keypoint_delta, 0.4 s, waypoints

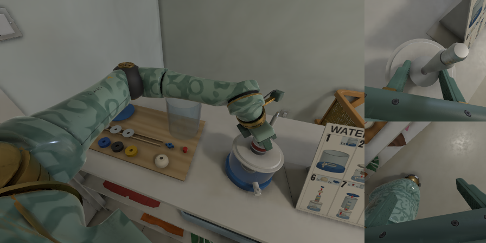R 437 601 -139, 0 100 0, 72 0 -69, 110. L 258 365 315, 56 82 11, 19 1 -98, 52. Base. Head 36 42. Camera 1337, 0 67 74, 100 0 0

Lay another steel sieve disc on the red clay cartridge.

R500500500 L500500500503501489499501512 E500500
